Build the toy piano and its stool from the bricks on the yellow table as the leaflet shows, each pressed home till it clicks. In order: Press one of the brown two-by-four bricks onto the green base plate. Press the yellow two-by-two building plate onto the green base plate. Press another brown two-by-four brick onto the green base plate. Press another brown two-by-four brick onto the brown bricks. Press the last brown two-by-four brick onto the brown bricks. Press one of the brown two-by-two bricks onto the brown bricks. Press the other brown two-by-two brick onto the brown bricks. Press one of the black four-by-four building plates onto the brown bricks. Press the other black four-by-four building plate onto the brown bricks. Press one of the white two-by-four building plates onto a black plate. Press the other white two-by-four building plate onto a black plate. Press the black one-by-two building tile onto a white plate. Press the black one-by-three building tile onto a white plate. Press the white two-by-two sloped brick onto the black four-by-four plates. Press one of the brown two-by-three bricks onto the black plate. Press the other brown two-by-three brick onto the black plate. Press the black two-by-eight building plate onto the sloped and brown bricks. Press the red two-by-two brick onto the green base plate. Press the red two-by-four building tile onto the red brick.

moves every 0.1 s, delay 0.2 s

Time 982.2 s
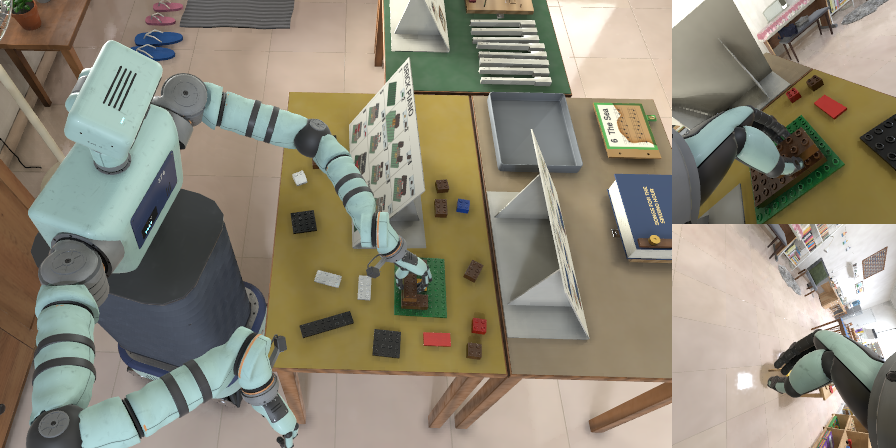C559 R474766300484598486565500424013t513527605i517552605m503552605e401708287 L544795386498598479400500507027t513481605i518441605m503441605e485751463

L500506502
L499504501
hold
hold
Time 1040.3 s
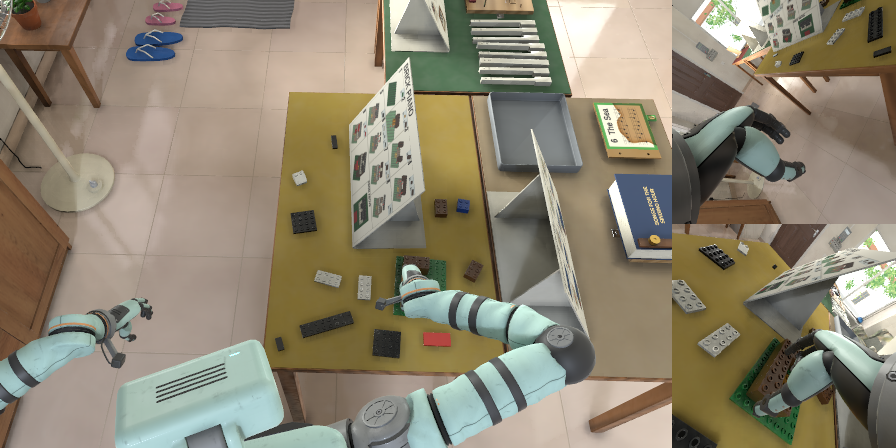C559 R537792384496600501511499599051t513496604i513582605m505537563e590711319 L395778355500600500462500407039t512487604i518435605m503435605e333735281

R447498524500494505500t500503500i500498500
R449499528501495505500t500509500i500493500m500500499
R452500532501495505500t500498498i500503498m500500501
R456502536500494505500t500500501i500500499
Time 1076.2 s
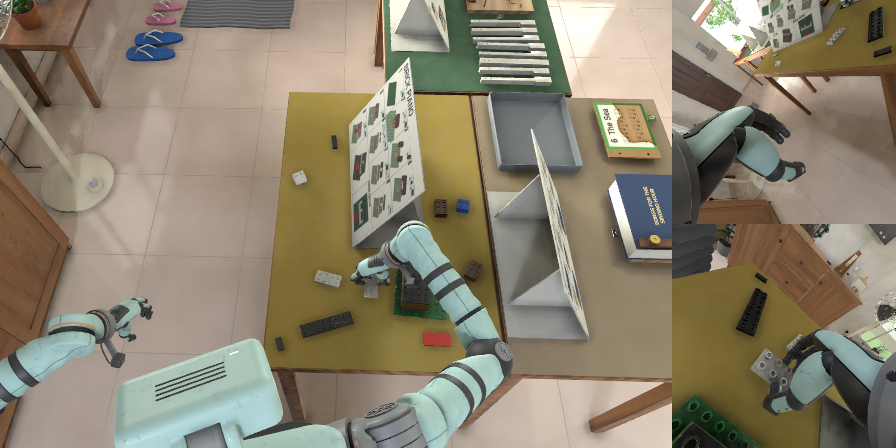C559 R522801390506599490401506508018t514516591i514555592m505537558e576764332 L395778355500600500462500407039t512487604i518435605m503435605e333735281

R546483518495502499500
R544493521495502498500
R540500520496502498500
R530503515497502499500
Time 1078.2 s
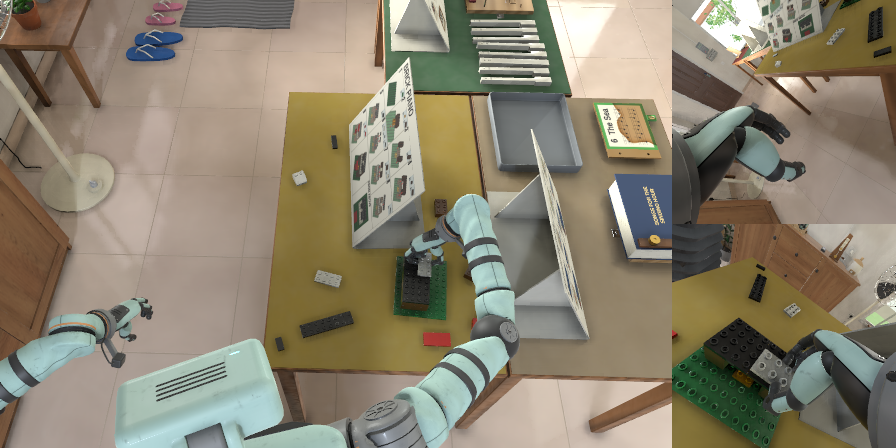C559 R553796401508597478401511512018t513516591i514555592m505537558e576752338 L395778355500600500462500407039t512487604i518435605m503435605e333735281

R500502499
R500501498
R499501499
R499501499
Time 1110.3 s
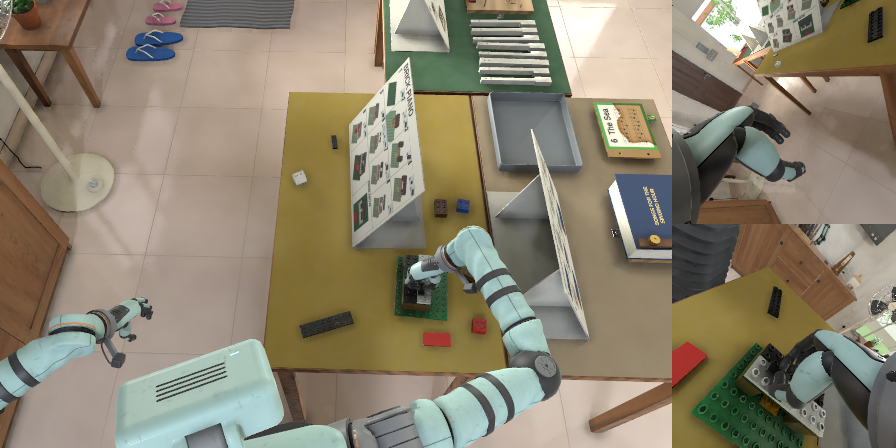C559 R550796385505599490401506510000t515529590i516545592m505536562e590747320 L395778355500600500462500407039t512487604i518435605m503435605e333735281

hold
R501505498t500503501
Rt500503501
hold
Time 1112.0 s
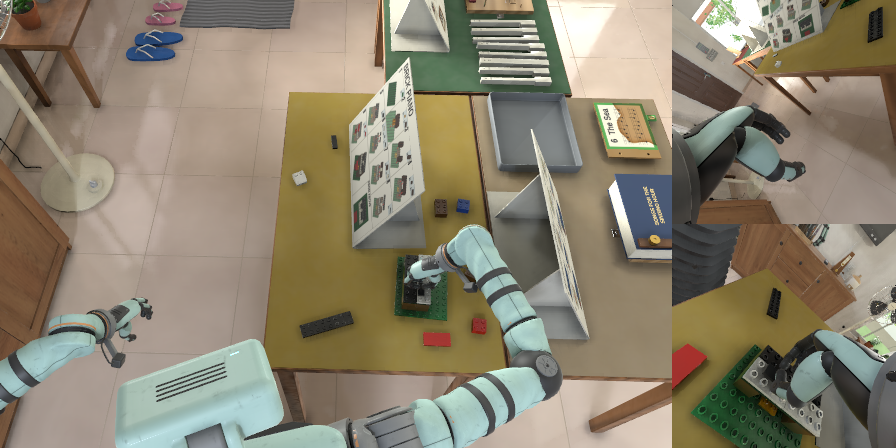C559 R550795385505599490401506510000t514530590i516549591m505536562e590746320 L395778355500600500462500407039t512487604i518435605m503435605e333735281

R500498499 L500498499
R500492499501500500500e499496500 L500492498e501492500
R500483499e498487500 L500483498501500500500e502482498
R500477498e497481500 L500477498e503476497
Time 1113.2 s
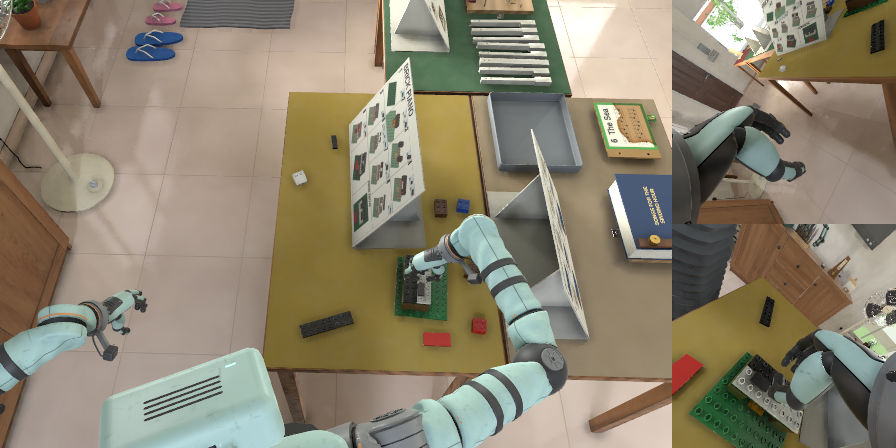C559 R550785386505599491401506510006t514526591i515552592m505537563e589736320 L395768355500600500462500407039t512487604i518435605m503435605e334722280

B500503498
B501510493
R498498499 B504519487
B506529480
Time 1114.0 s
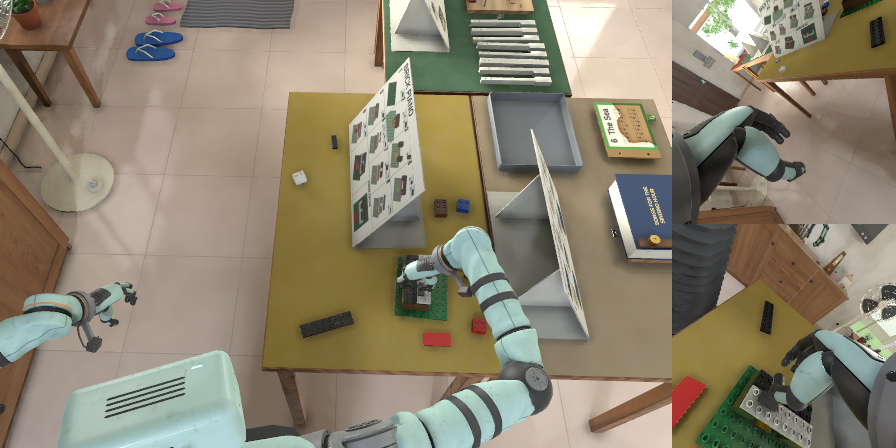C559 R544784379504599490402506518006t514526591i515552592m505537563e580736312 L387767360500600500455500410039t512487604i518435605m503435605e323722287

B512562456
B513564455
B513564455
B513562456
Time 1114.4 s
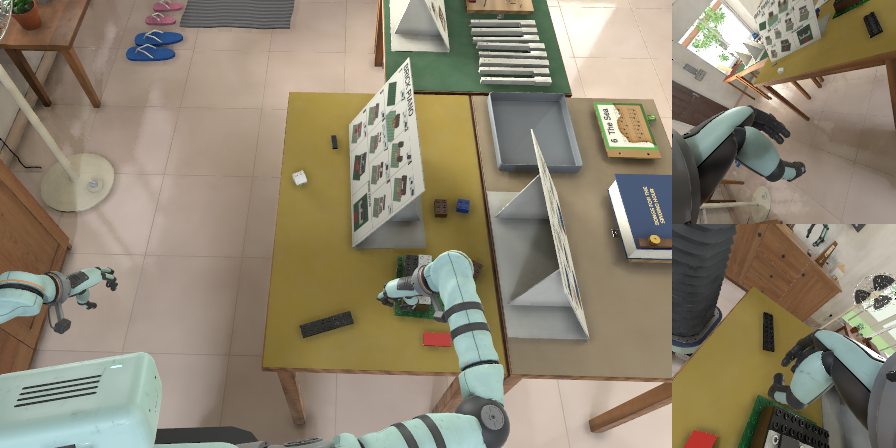C559 R532784367503599490405506531006t514526591i515552592m505537563e560736297 L374767369500600500444500417039t512487604i518435605m503435605e302722306

B512560458
B511556461
B510549465
B508542470
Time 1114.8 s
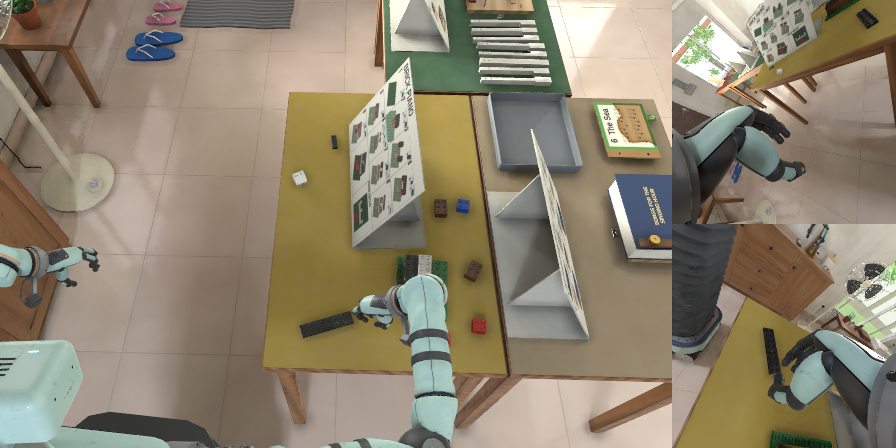C559 R518784358501599490410506543006t514526591i515552592m505537563e536736284 L362768381500600500433500425039t512487604i518435605m503435605e282722328

B506534476
B504524483
B502514490
B501506496
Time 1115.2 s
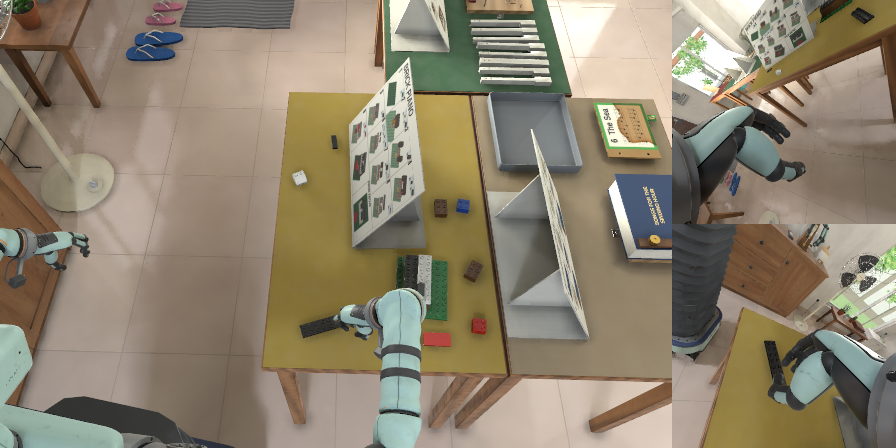C559 R508784353501599490414506551006t514526591i515552592m505537563e518736277 L354768390501600500427500431039t512487604i518435605m503435605e270722345

B504503497
B509504493
B515508488
B521512484
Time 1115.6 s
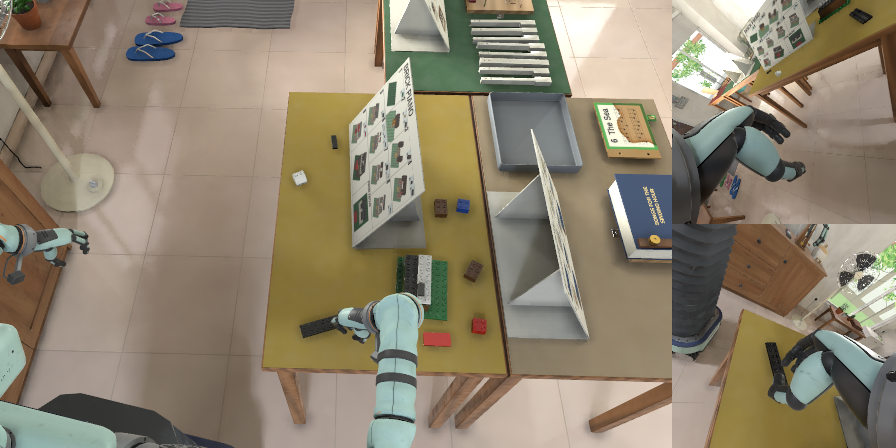C559 R508784352500599490415505552006t514526591i515552592m505537563e515736276 L355767392500600500426500433039t512487604i518435605m503435605e268722350

B527515479
B532518474
B536521471
B541524467
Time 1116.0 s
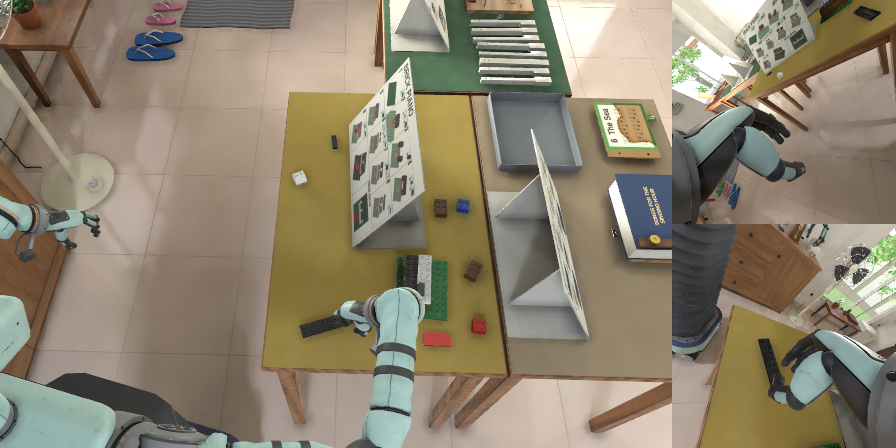C559 R509784357500599490418506557006t514526591i515552592m505537563e512736280 L358767405500600500422500437039t512487604i518435605m503435605e269722365

B546526463
B549527461
B552529459
B556531456
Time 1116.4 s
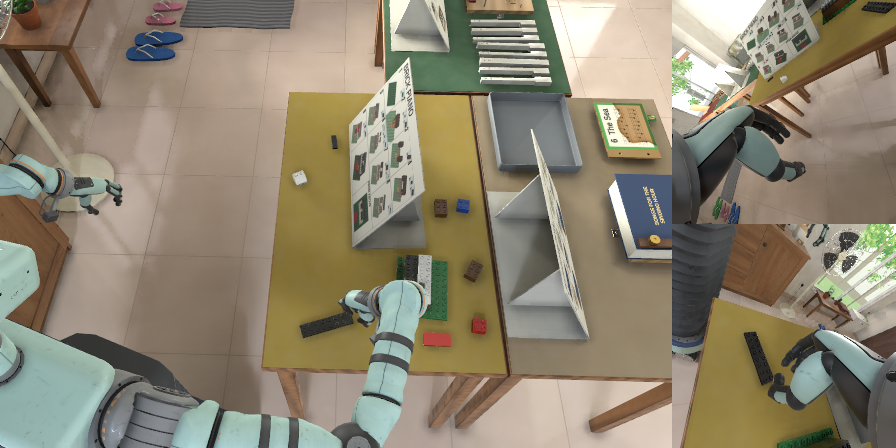C559 R511784363499599490425506566006t514526591i515552592m505537563e506736287 L367767427500600500416500446039t512487604i518435605m503435605e273722396

B558532454
B560533453
B561534452
B561534451
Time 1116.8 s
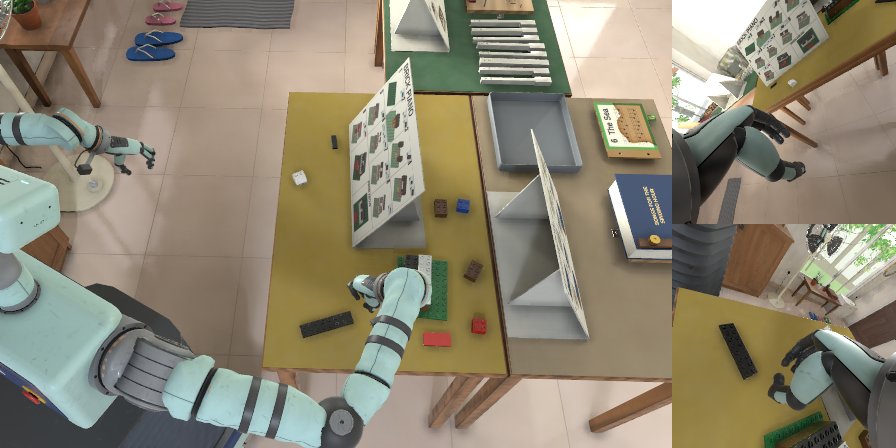C559 R515784372497599490435506575006t514526591i515552592m505537563e500736296 L381767456500600500409500458039t512487604i518435605m503435605e284722437

B562534451
L500498498 B562534451
B560533452
B558532454
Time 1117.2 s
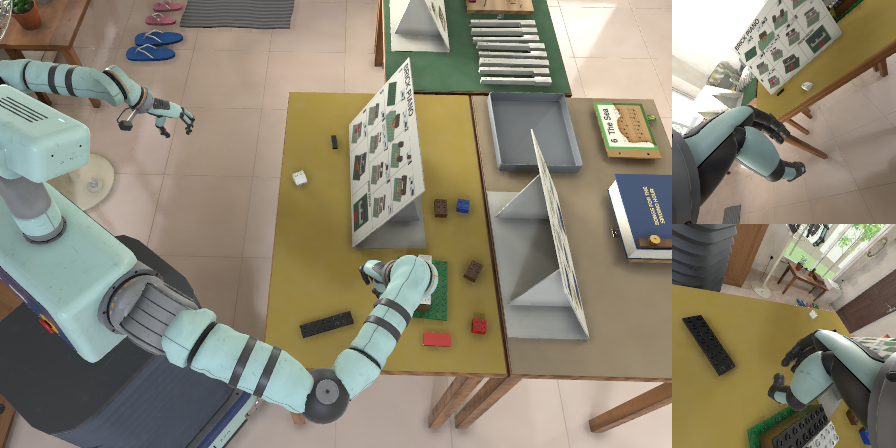C559 R520784380496599491445506583006t514526591i515552592m505537563e494736308 L398767481500600500404500471039t512487604i518435605m503435605e302722480

B556531456
B553529458
B549527460
B546526463
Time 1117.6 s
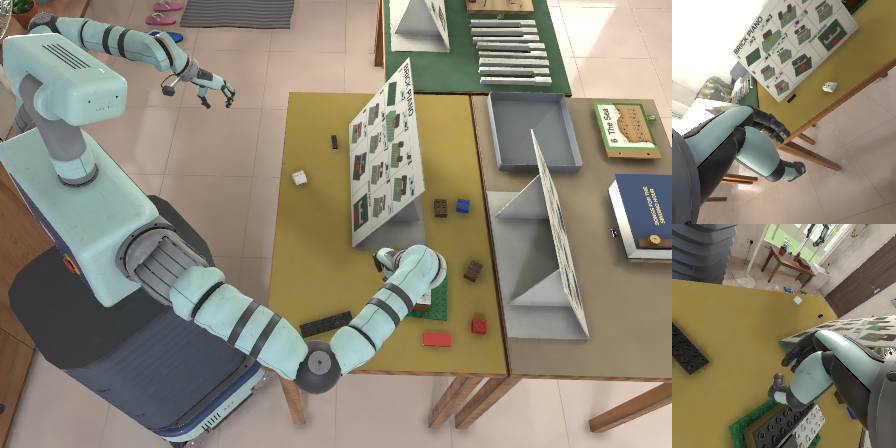C559 R528784389494599491459506591006t514526591i515552592m505537563e491736320 L424768508500600500401500486039t512487604i518435605m503435605e326722518

B542524467
B537521471
B533519474
B527516478
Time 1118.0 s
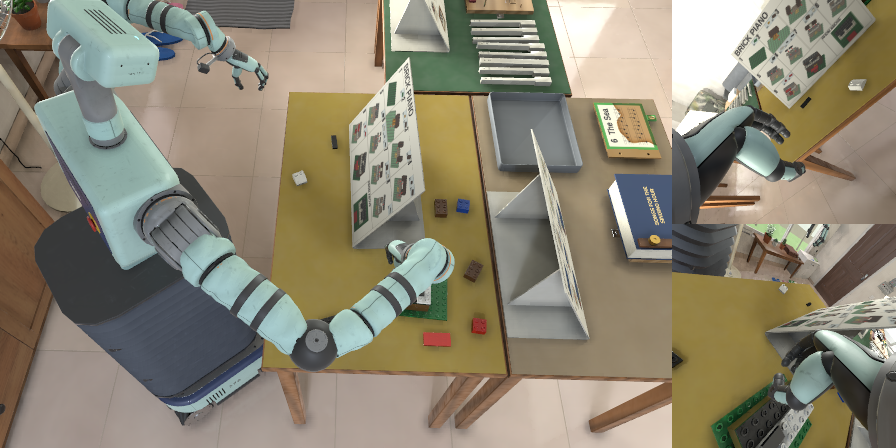C559 R534784393493599492470506595006t514526591i515552592m505537563e489735330 L444768523500600500400500497039t512487604i518435605m503435605e348722546

B522512482
B516509487
B510506492
B504503496
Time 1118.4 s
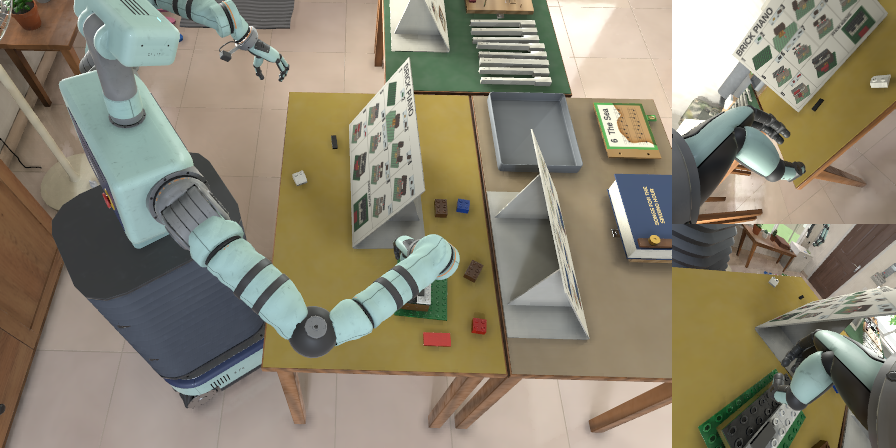C559 R538784396493599492476506597006t514526591i515552592m505537563e489735336 L456768531500600500400500504039t512487604i518435605m503435605e363722561

hold
hold
hold
hold
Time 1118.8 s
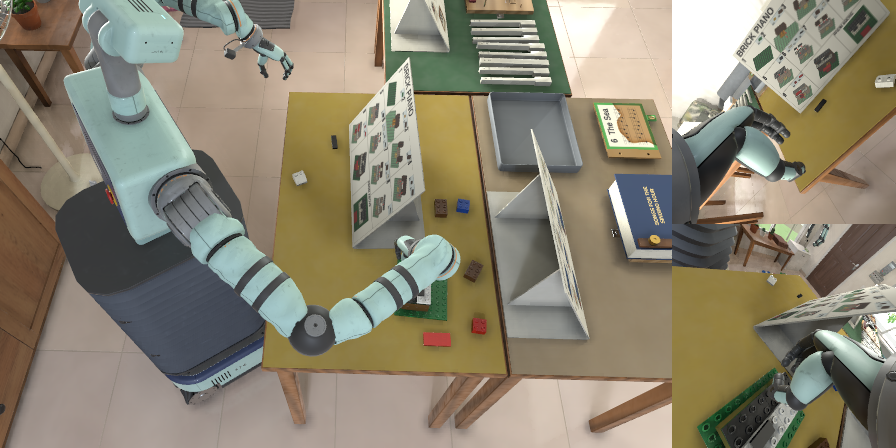C559 R538784396493599493477506597006t514526591i515552592m505537563e489735337 L458767532500600500400500505039t512487604i518435605m503435605e367722564

hold
hold
hold
R497489502500501500500t500499500i500501500
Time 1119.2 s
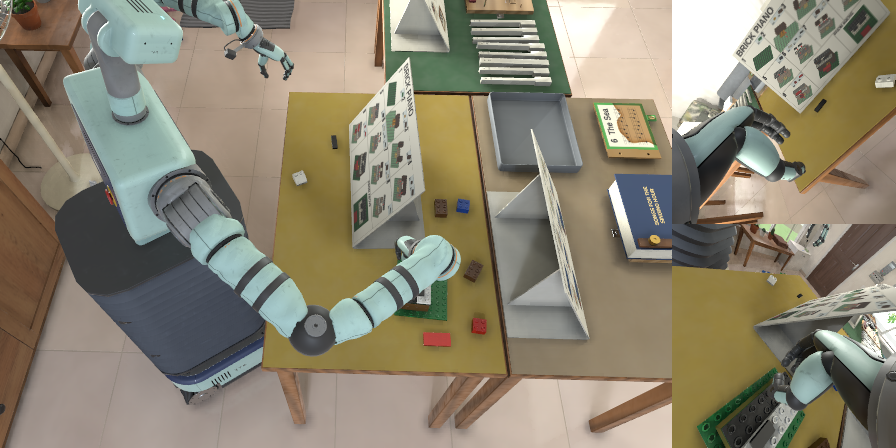C559 R538784396493599492477506597006t514526591i515552592m505537563e489736337 L458768532500600500400500505039t512487604i518435605m503435605e367722564

R496478507500503500500t500494501i499505500
R495465512500505500500i499505500
R494454516500507500500t500496500
R491448522500510501500t500499499
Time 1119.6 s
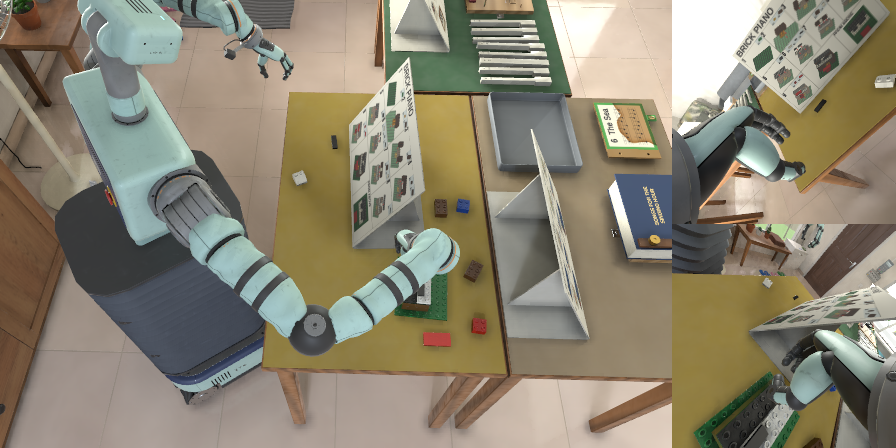C559 R537778398492599493480506598010t514523591i515555592m505537563e489733337 L458767532500600500400500505039t512487604i518435605m503435605e367722564

R489449529500513501500
R485466542500518501500
R481486555501524502500
R479503559502526502500
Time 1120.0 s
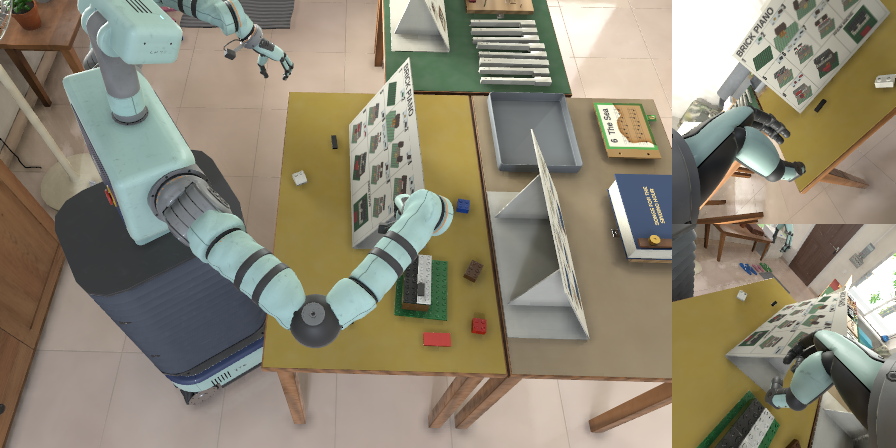C559 R533757410491599493498507600013t514521591i514557592m505537563e491721336 L458767532500600500400500505039t512487604i518435605m503435605e367722564

R479513558502525501500
R479519557502525501500
R480522556502525501500e520527538
R480523556502524501500e520530547
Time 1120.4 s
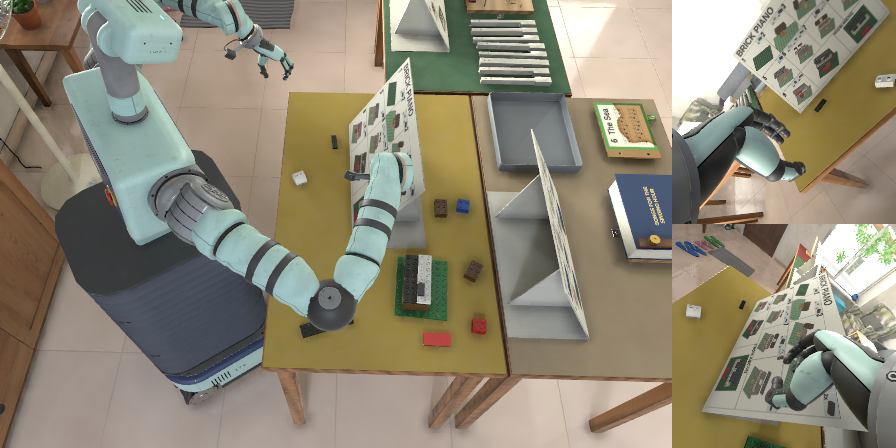C559 R524760435486599498536507593013t514521591i514558592m505537563e497723344 L458767532500600500400500505039t512487604i518435605m503435605e367722564

R479525556502524500500e517530552
R479526556502524500500e513530558
R479526556502524500500e507529563
R479528555501524500500e500529566
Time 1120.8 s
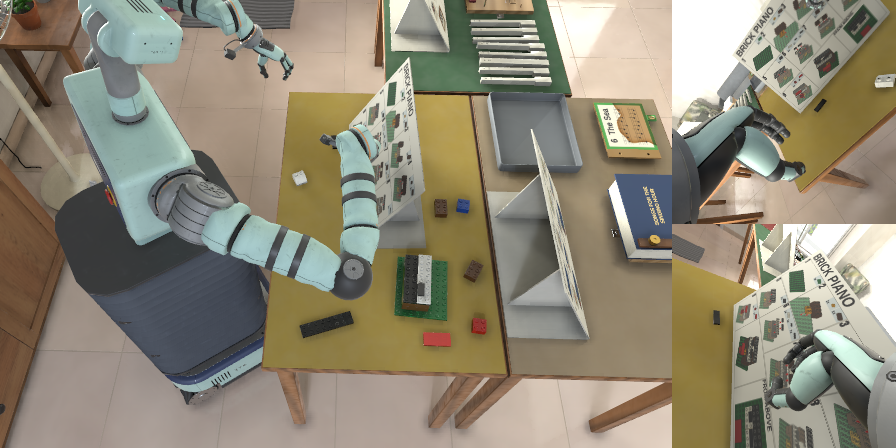C559 R516771460484599505567507574013t514521591i514558592m505537563e505734364 L458767532500600500400500505039t512487604i518435605m503435605e367722564

R480528554501524500500
R480530553502524499500
R480532551502523499500
R481530546502521499500
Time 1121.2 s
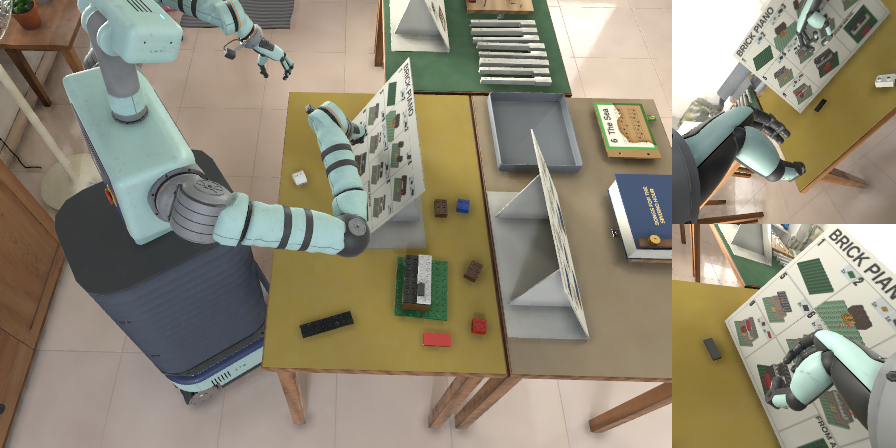C559 R507784485486598512589508544013t514521591i514558592m505537563e506746392 L458767532500600500400500505039t512487604i518435605m503435605e367722564

R483528539501518499500
R488523528501513499500
R492517517501508499500
R495511507
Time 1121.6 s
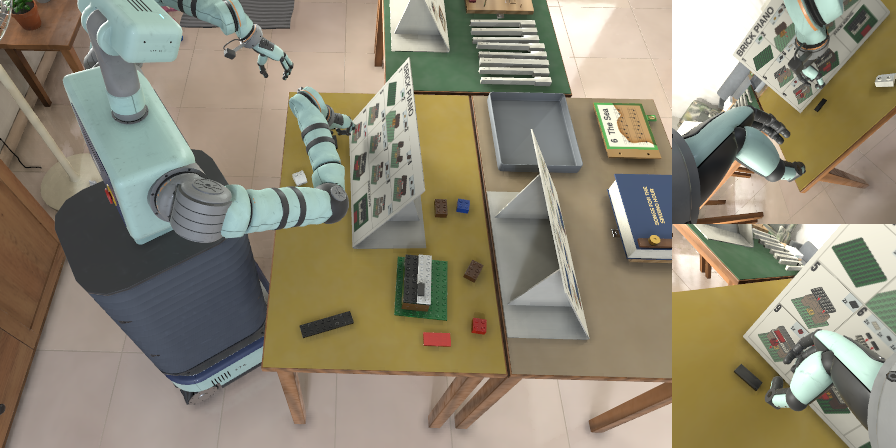C559 R500797505490598517598507516013t514521591i514558592m505537563e495754418 L458768532500600500400500505039t512487604i518435605m503435605e367722564

R498505501
R500502499
hold
hold
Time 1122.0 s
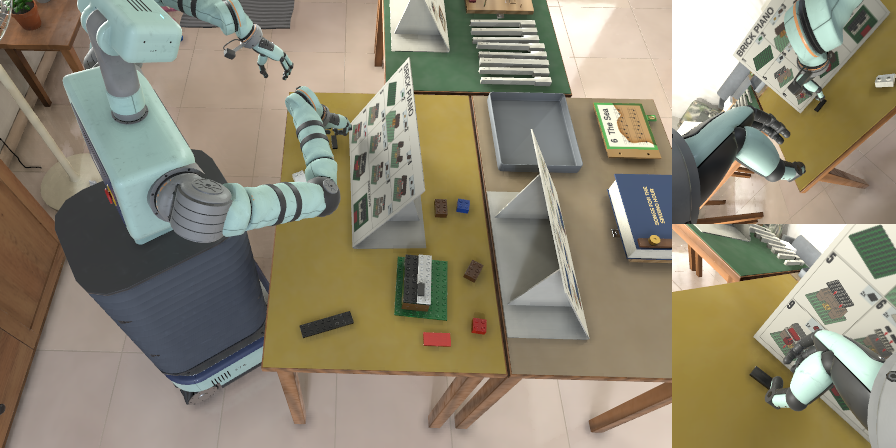C559 R499801508492598518599506511013t514521591i514558592m505537563e490756423 L458767532500600500400500505039t512487604i518435605m503435605e367722564

R499498499
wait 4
R500498498
hold
R500499498
hold
hold
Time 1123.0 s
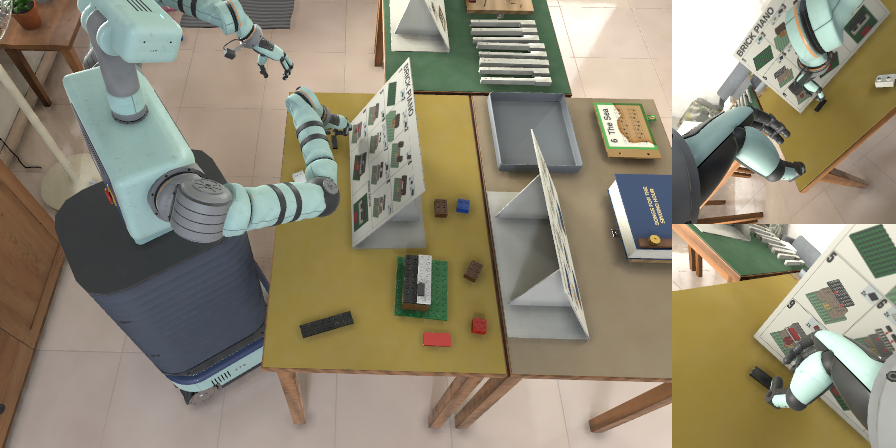C559 R499802508492598518599506511013t514521591i514558592m505537563e490757423 L458767532500600500400500505039t512487604i518435605m503435605e367722564

hold
R500503500501500500500
R499509502
R499516501
R499521499
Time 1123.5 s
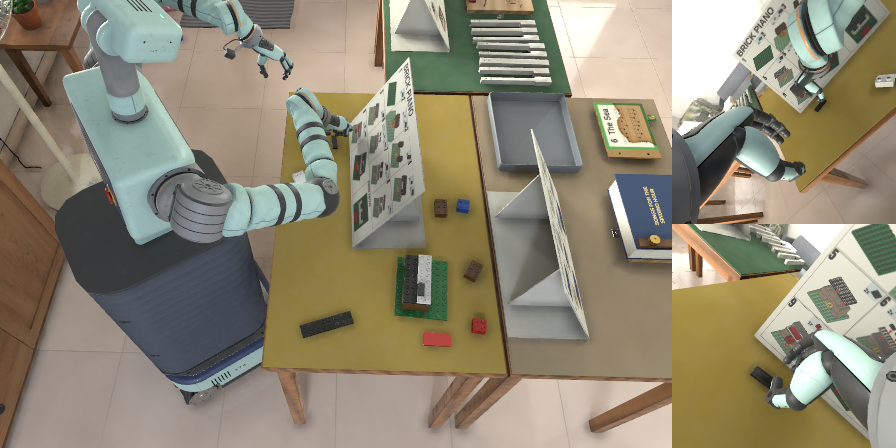C559 R499803509492598518599506511013t514521591i514558592m505537563e490757423 L458767532500600500400500505039t512487604i518435605m503435605e367722564

R499517499e497503501
R499510499e499500502
R500505498
R500503498
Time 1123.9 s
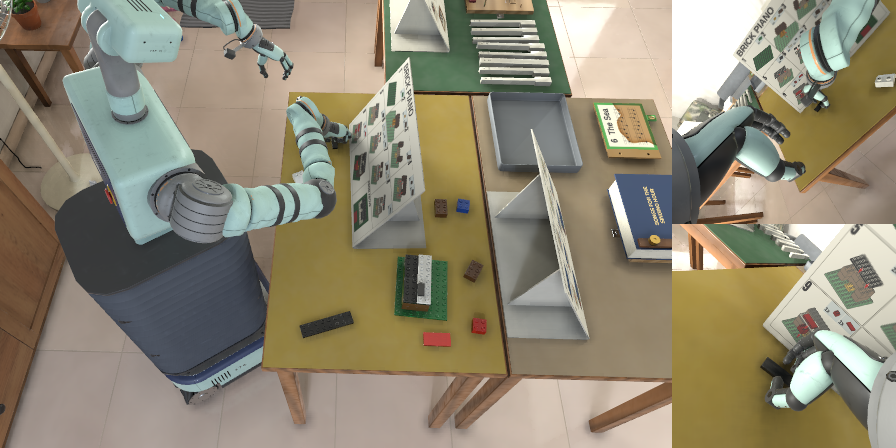C559 R499811509492598518599506511013t514521591i514558592m505537563e488759424 L458768532500600500400500505039t512487604i518435605m503435605e367722564

hold
hold
Rt500503500i500498501
Rt500505500i500496501
hold
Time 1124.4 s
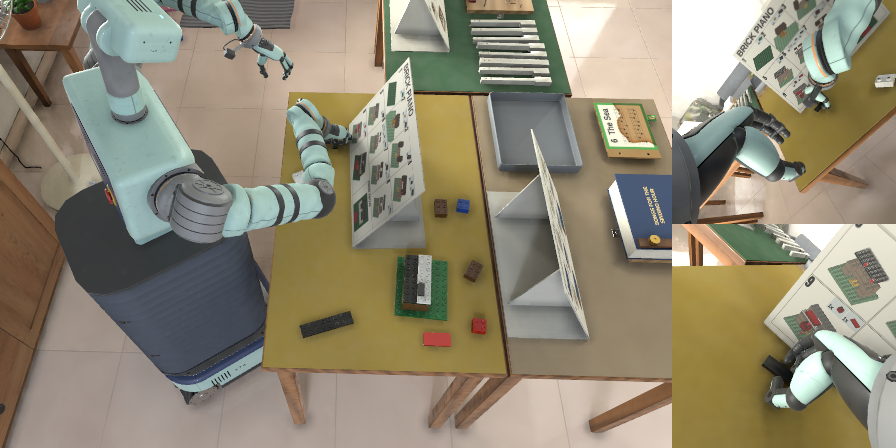C559 R499813509492598518599506511013t514521591i514557591m505537563e488759424 L458767532500600500400500505039t512487604i518435605m503435605e367722564

Ri500495500
Rt500502500i500495500
Ri500495500
Rt500498499i500499500
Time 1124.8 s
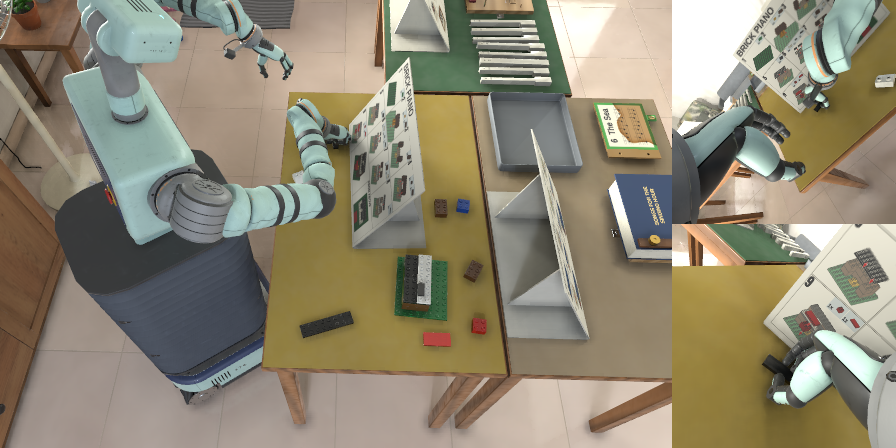C559 R499813509492598518599506511007t514526591i515553591m505537563e488759424 L458767532500600500400500505039t512487604i518435605m503435605e367722564

Rt500500499i500499499m500500498
Rm500500497
Rt500503499i500498500
Rm500500497
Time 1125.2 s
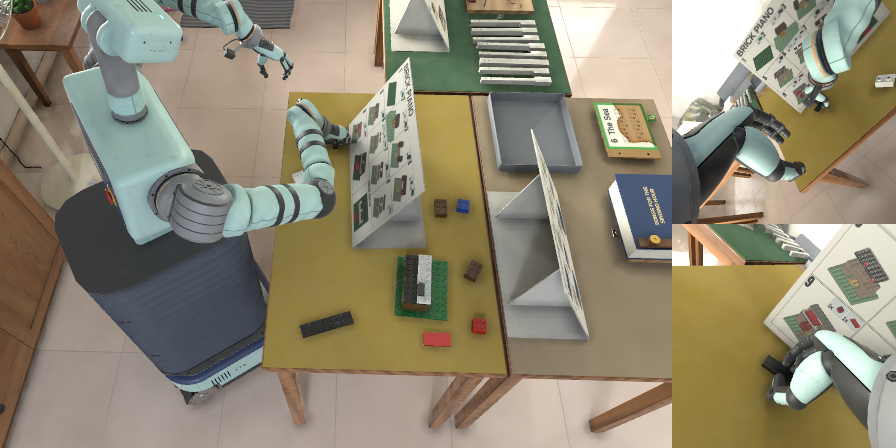C559 R499813509492598518599506511007t514525590i515551591m505537562e488759424 L458767532500600500400500505039t512487604i518435605m503435605e367722564

hold
Rm500500498
hold
R499498499
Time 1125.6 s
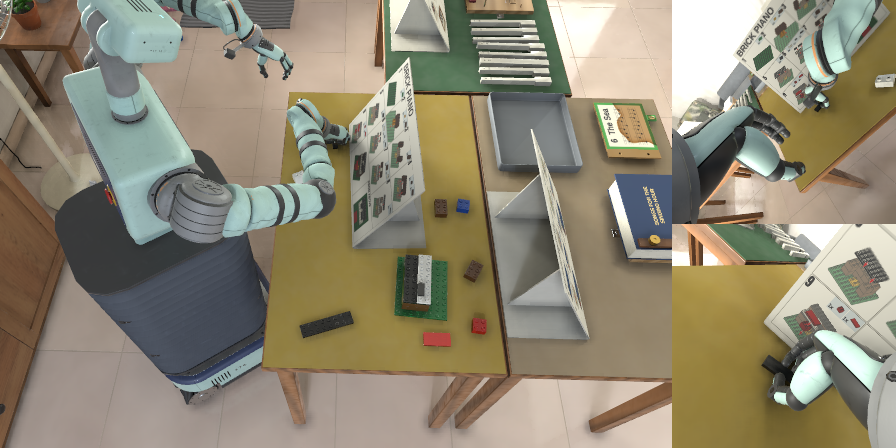C559 R499813509492598518599506511005t514526590i515551591m506537558e488759424 L458767532500600500400500505039t512487604i518435605m503435605e367722564

R499497499t501502500
R499495499
R500492499i501497499
R500488498
R500484497
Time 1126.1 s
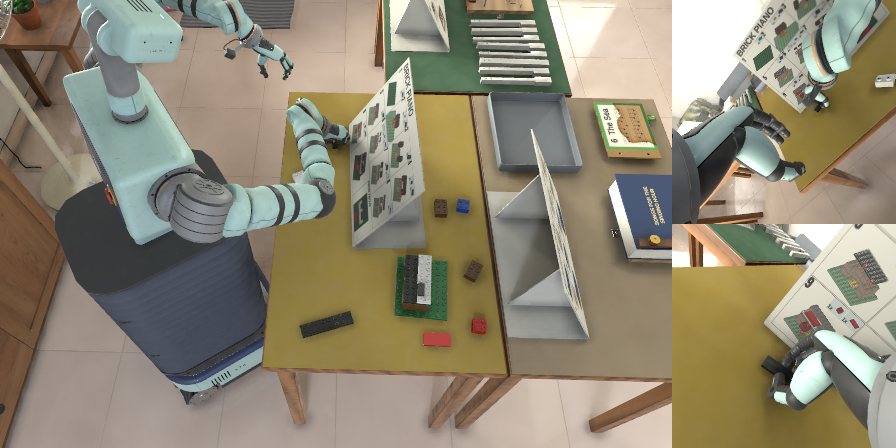C559 R499812509492598518599506511005t515526590i515551592m506537558e488759424 L458768532500600500400500505039t512487604i518435605m503435605e367722564

R503479492500501500500
R507475484
R512466475501502500500e517492479
R515459468501503500500e520488474
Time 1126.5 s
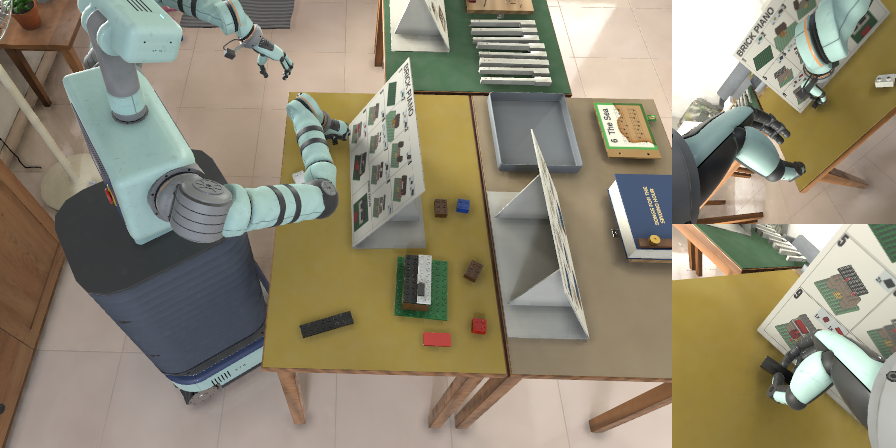C559 R499807508492598519599506511005t515526591i516550592m506537558e490758422 L458767532500600500400500505039t512487604i518435605m503435605e367722564

R516455464500503501500e520486472
R516454463500502501500
R517454463500502500500
R518454462499503500500
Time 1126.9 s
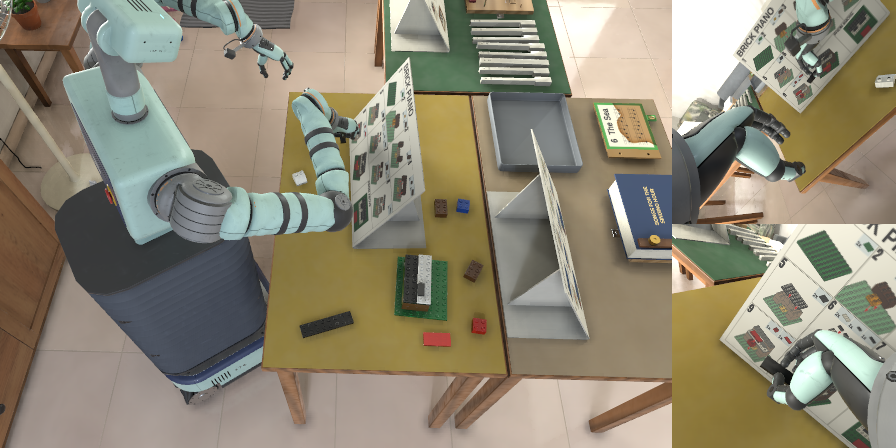C559 R506789495492598520600506507005t515526591i516550592m506537558e498754411 L458767532500600500400500505039t512487604i518435605m503435605e367722564

R518454462499503500500
R517454462500503500500
R518455461500503501500
R518457460500503501500
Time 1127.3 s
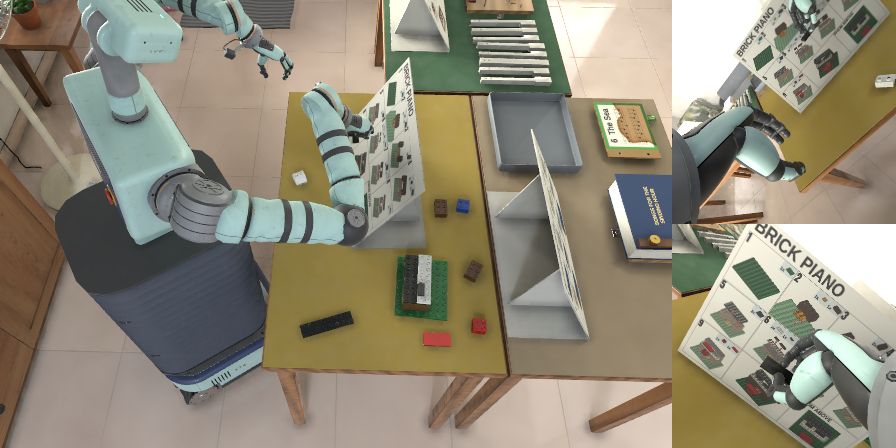C559 R514769479493598521600506504005t515526591i516550592m506537558e506744397 L458767532500600500400500505039t512487604i518435605m503435605e367722564

R519458458500503500500
R520460456500503500500
R521462455500503501500e497477463
R521464454500503501500e493481463
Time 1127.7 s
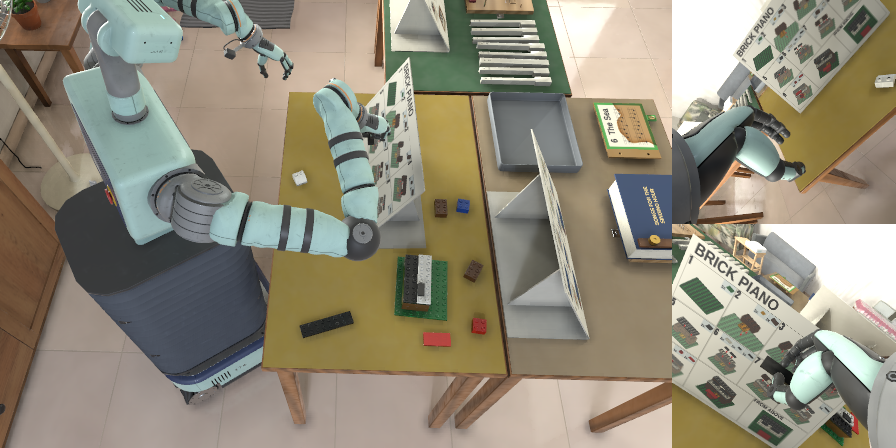C559 R522750461494597523600506499005t515526591i516550592m506537558e510731381 L458767532500600500400500505039t512487604i518435605m503435605e367722564

R522470452500504500500e490485463
R524478449500504500500e486492462
R525489447500504501500e483500462
R525498445500504500500e480505463
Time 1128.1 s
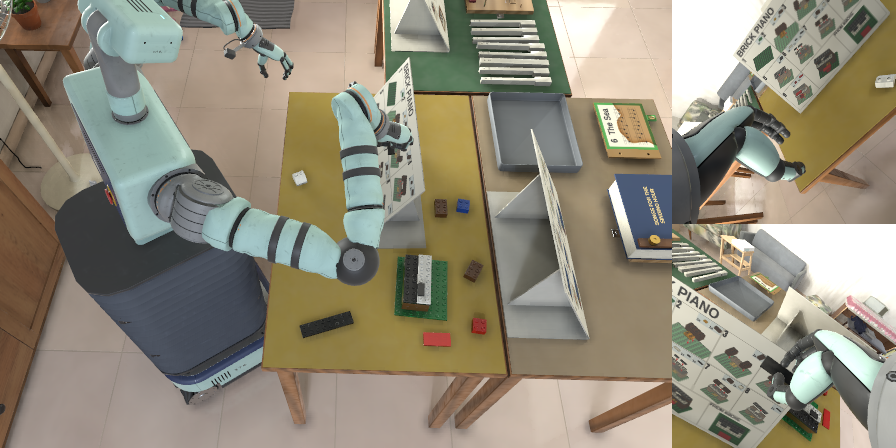C559 R532735441495597524600506494005t515526591i516550592m506537558e507722363 L458767532500600500400500505039t512487604i518435605m503435605e367722564

R524506446500504500500e479511467
R523513450500504500500e479516472
R517530463e482527481
R509548478499502499500e484539490
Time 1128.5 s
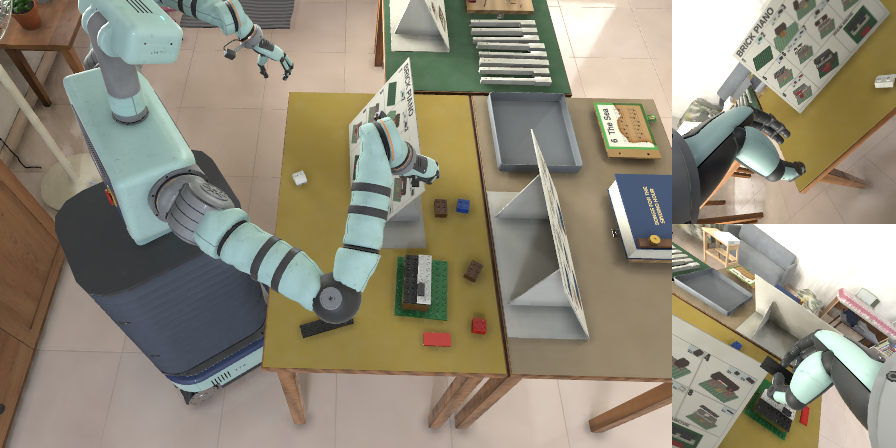C559 R543734417495597525599508489005t515526591i516550592m506537558e498724346 L458767532500600500400500505039t512487604i518435605m503435605e367722564

R506557486e483545495
R505559489500502500500e482544499
R503561490e480544501
R503562490
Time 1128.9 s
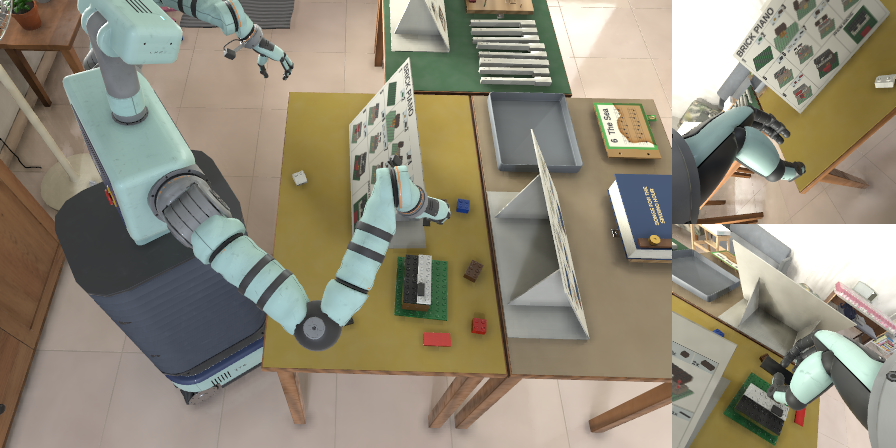C559 R550753405497597525599507486005t515526591i516550592m506537558e490739340 L458767532500600500400500505039t512487604i518435605m503435605e367722564

R503557490
R502548492500501499500
R501536495
R500524497
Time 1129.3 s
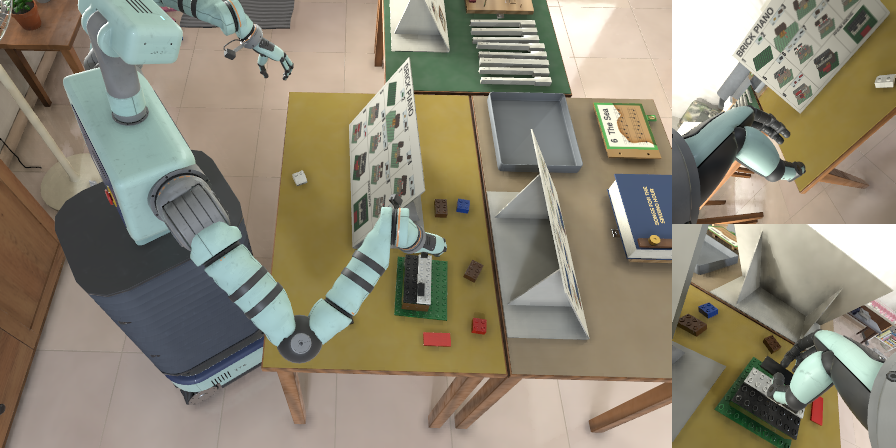C559 R552777401496597526599508485005t515526591i516550592m506537558e481756340 L458767532500600500400500505039t512487604i518435605m503435605e367722564

R500515498
R499509500
R499506500
R499503500
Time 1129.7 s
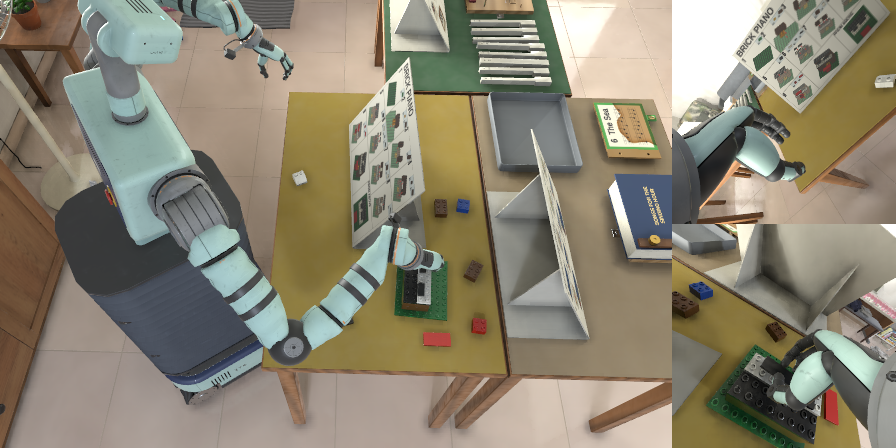C559 R553792399497597526599507484005t515526591i516550592m506537558e476761340 L458767532500600500400500505039t512487604i518435605m503435605e367722564

hold
hold
hold
hold
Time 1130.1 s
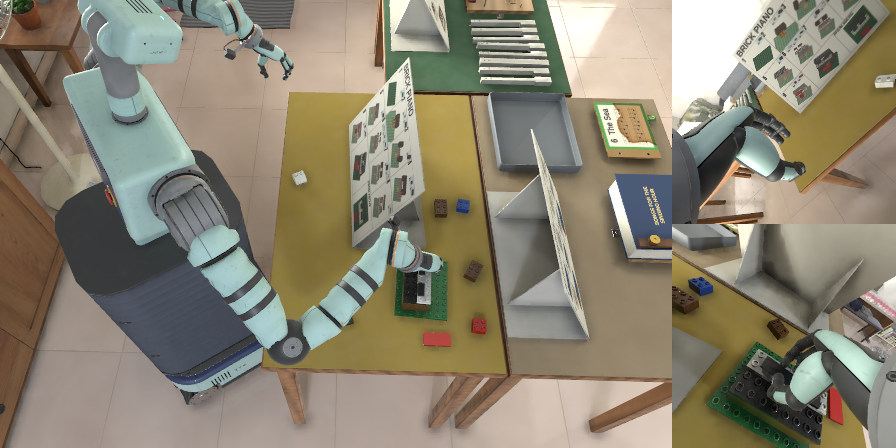C559 R552794399497597526599507484005t515526591i516550592m506537558e476762341 L458767532500600500400500505039t512487604i518435605m503435605e367722564

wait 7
R499499500
hold
hold
R499498500
hold
hold
R499500499
R498502499499498500500
R498503499
R499503499
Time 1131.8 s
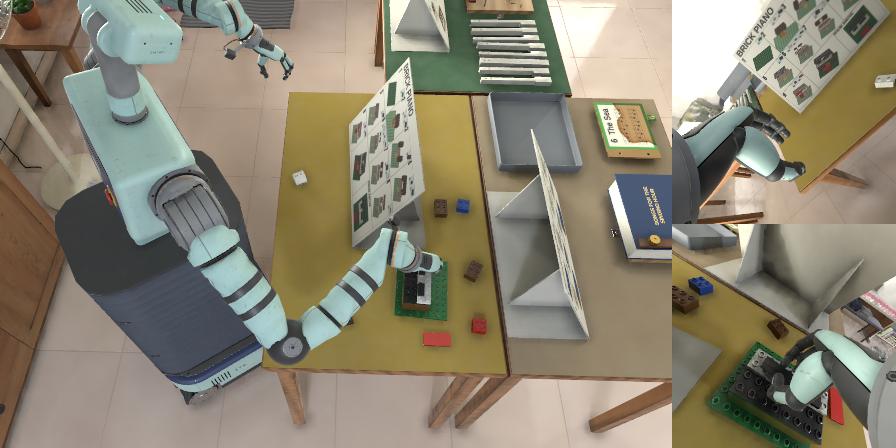C559 R552795399497597525599507485005t515526591i516550592m506537558e476763341 L458767532500600500400500505039t512487604i518435605m503435605e367722564

R499502500
R499502500
hold
R499501500
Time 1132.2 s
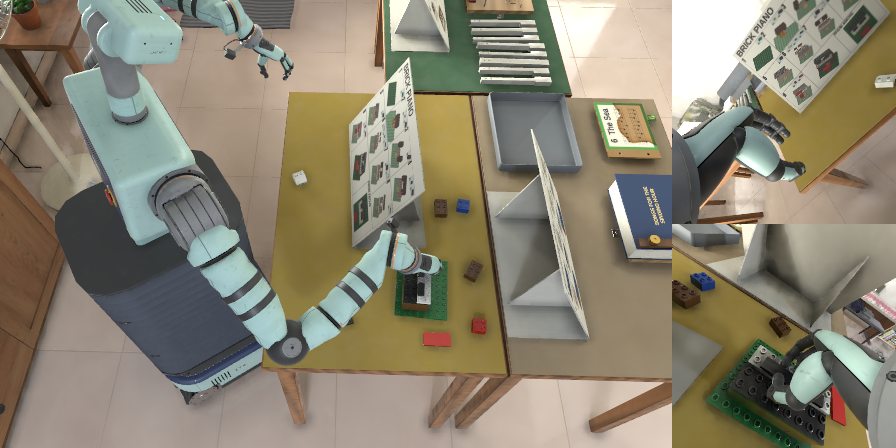C559 R552797399497597525599507486005t515526591i516550592m506537558e475763341 L458767532500600500400500505039t512487604i518435605m503435605e367722564

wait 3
R499500500t500501500i500499500
R499499500t500501500i500500501
Rt500499500i500501500
R499498500t500498500i500502500
